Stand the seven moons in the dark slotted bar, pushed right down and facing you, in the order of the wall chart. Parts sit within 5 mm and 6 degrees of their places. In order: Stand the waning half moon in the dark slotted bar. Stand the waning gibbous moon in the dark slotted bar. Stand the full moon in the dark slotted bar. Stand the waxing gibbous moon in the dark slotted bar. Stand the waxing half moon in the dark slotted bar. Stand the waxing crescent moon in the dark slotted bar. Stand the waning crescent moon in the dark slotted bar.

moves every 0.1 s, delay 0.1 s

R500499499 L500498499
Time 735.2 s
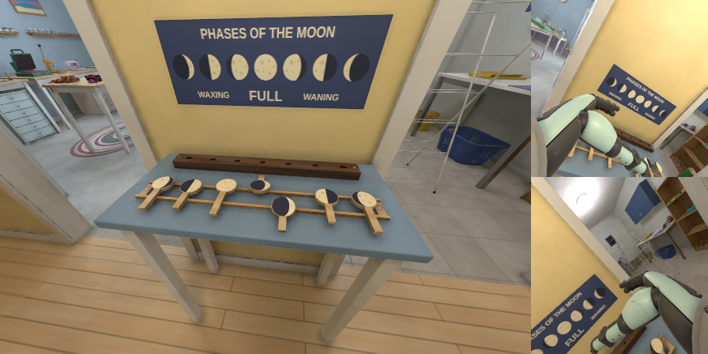C537 R555500288443505582582503557080t513490603i518589604m503590605e625522217 L425503291597518515516496401081t513510603i518411604m503411605e364557227 E501510

R501497498 L500496498
R501492497e500493497 L501492497e499492495
R501486496501500500500e499485493 L501487496501500500500e499484491
R500481495e499477490 L500482495e499479488
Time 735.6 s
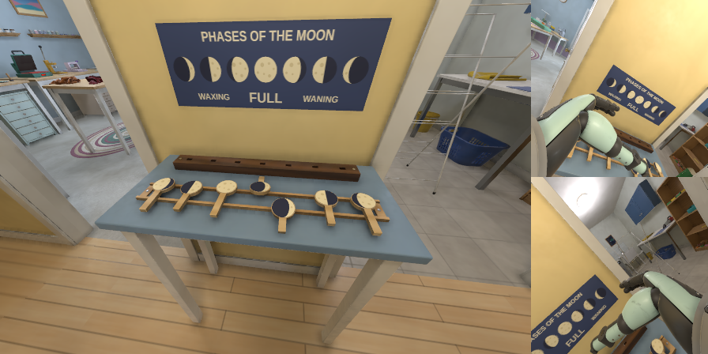C536 R555500289443505582582503557080t513490603i518589604m503590605e625524217 L425503291597517515516496401081t513510603i518411604m503411605e364557227 E501510

R500479496e499472488 L500479496e499474488
R501476497e498468487 L500476498e499469488
R501473498500500500500e497466486 L500473498501500500500e500466488
R501475499e497466487 L500474499e500468489
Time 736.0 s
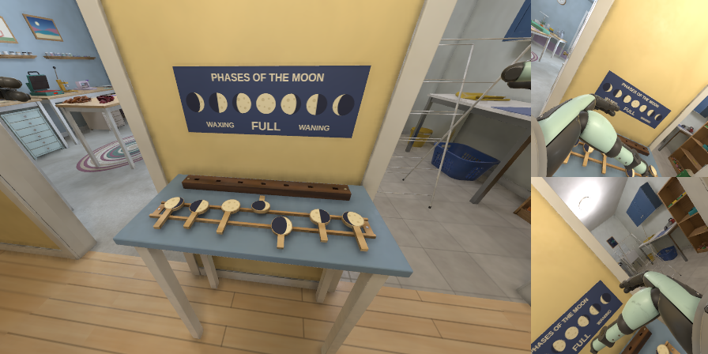C532 R555503296443504582582503557080t513490603i518589604m503590605e624526220 L425507299597517515516497401081t513510603i518411604m503411605e363560230 E501510

R500477499e497466487 L500476499e500469490
R500478499e496466487 L501478499e500470490
R501478498e496468488 L501479499e500472491
R501480499e496468489 L500480499e500474492
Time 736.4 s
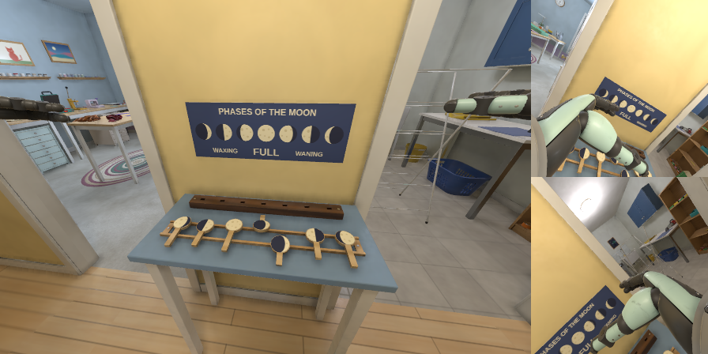C528 R555507305443504582582502557080t513490603i518589604m503590605e623525223 L426511307597517515516498401081t513510603i518411604m503411605e363560234 E501510

R501480499e495467488 L500480499e500473492
R501480499e495468489 L500480499e500473492
R501479499e495468490 L501479499e500472493
R501480499e494466489 L501479499e500472493
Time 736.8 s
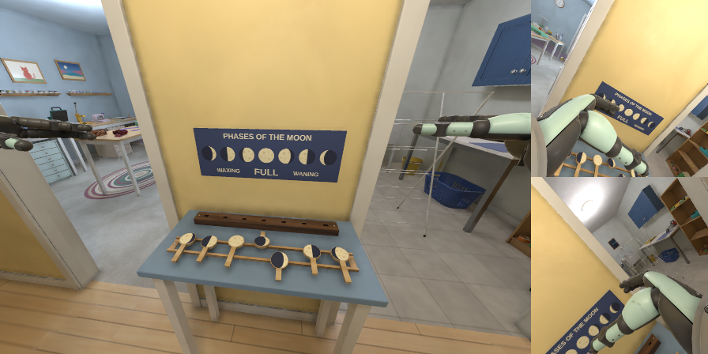C525 R555512313443504582582503557080t513490603i518589604m503590605e622524226 L426515315597517515516498401081t513510603i518411604m503411605e364561238 E501510

R501479499e493465489 L500479499e501472494
R501479499e493466490 L500480499e501474494
R500480499e493466491 L501480499e501473495
R501480499e492466491 L501479500e501473495
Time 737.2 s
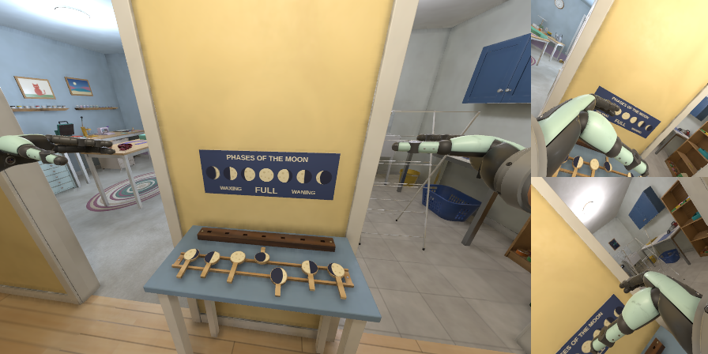C522 R556515321443504582582503557080t513490603i518589604m503590605e619522228 L426519323597517515516498401081t513510603i518411604m503411605e364562242 E501510

R501479499e492466491 L500479500e501473496
R501478499e491466492 L500478500499499500500e501473496
R501479500e492467493 L500479499e501474497
R501479500e491467493 L500479499e501475497
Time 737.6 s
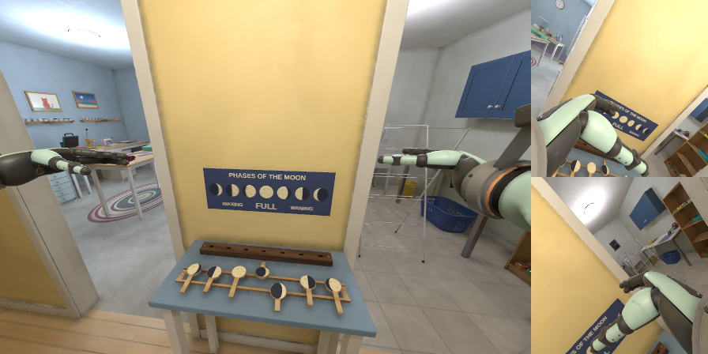C519 R556518328443504582582502557080t513490603i518589604m503590605e616519231 L426521330597517516516497401081t513510603i518411604m503411605e365562247 E501510

R501479499e492469494 L501479500e501475498
R501479500e492470495 L501479500e501475498
R501480500e492470496 L501480500e501477499
R501482500499500500500e493471496 L500482500e501479499
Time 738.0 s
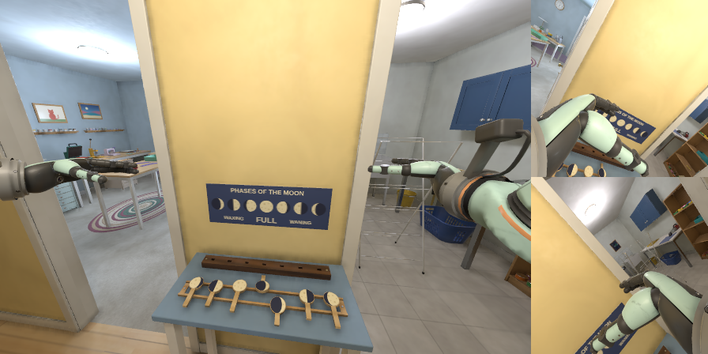C516 R556520334443504582582503557080t513490603i518589604m503590605e613516234 L426524336597517516516497401081t513510603i518411604m503411605e365562252 E501510

R501485500e493472498 L500484500e501481499
R501489499e495479499 L501489500499500501500e501486499
R501494499e496488500 L501494500e501491500
R501498500e498497501
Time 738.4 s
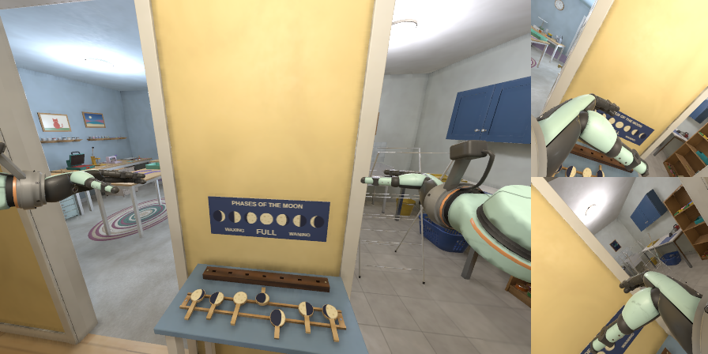C515 R556524339443505582582503557080t513490603i518589604m503590605e611514237 L427528341597518515516496401081t513510603i518411604m503411605e366563255 E501510

hold
hold
hold
hold
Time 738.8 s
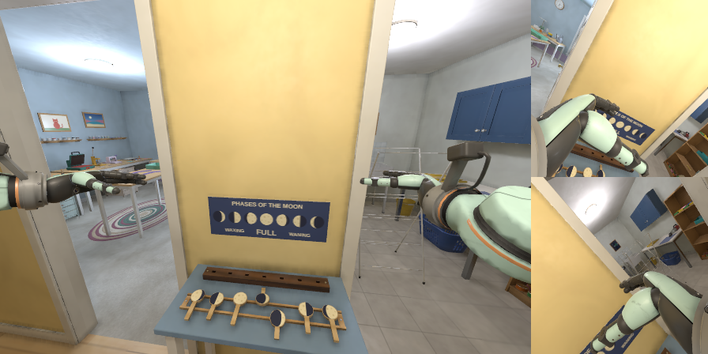C515 R556524339443505582582503557080t513490603i518589604m503590605e610513237 L427528342597518516517496401081t513510603i518411604m503411605e366562255 E501510

B502499499
B510496497
B522492493
B534487488
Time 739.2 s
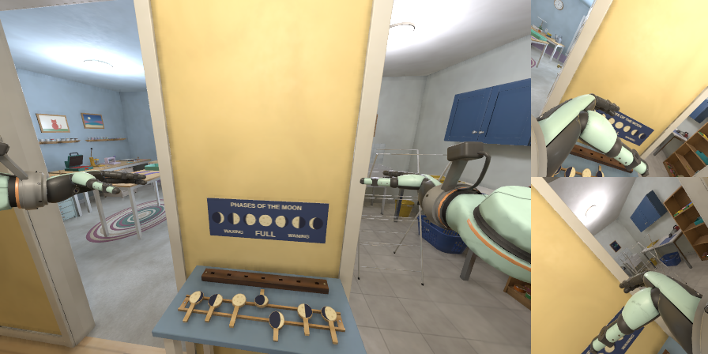C514 R556524339443504582582502557080t513490603i518589604m503590605e611513239 L427527342597517516517497401081t513510603i518411604m503411605e366563256 E501510

B544482485
B551480483
B555478481
B555478481
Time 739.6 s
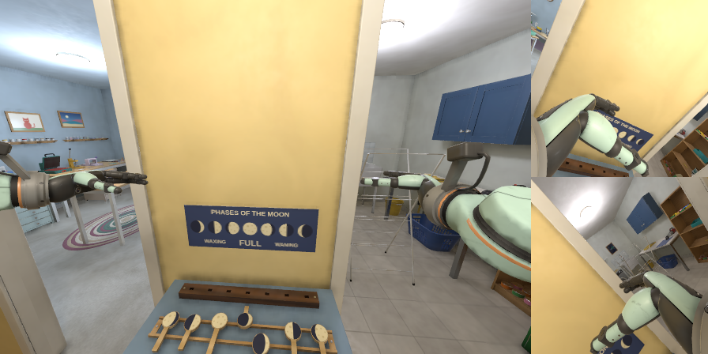C515 R557525339443505582582503557080t513490603i518589604m503590605e609513235 L427528342597518516517496401081t513510603i518411604m503411605e364562251 E501510

B551480482
B545482484
B536486488
B524491492
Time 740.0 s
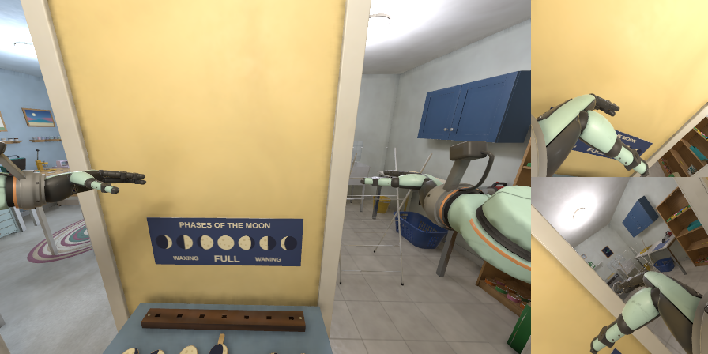C515 R556524338443505582582503557080t513490603i518589604m503590605e609513234 L427528341597518515517496401081t513510603i518411604m503411605e364562251 E501510

B511495496
hold
hold
hold
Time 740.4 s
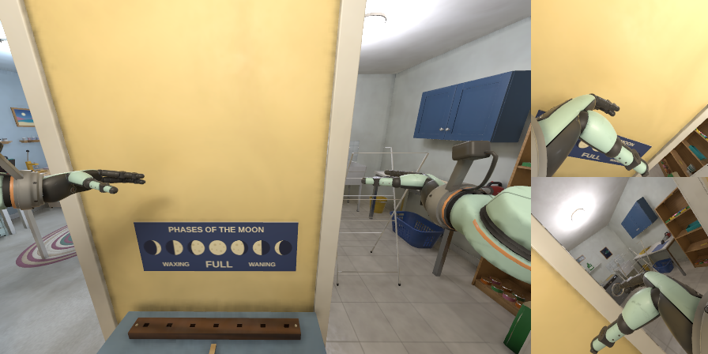C515 R556524338443505582582503557080t513490603i518589604m503590605e610513235 L427527340597518516516496401081t513510603i518411604m503411605e365562253 E501510

hold
hold
hold
hold
